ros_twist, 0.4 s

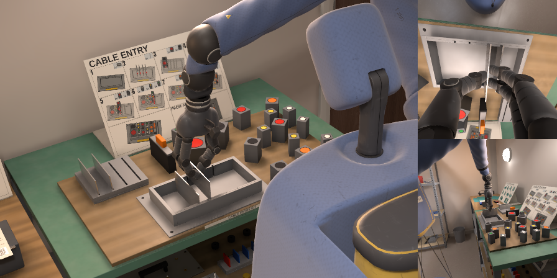R 657 54 992, 2 8 -100, -9 99 8, 0, tips 0 -10 176, 15 10 178, -15 9 177. Camera -682 598 1972, 78 -34 -53, -44 -90 -7

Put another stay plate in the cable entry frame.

twist: {linear: {x: 0.005, y: -0.003, z: -0.007}, angular: {x: 0.00, y: 0.05, z: -0.04}}
gripper: {position: 0.000}
thumb: {thumb_x: 0.000, thumb_y: 0.000, thumb_z: 0.000}
index: {index_x: 0.000, index_y: 0.000, index_z: 0.000}
middle: {middle_x: 0.000, middle_y: 0.000, middle_z: 0.000}
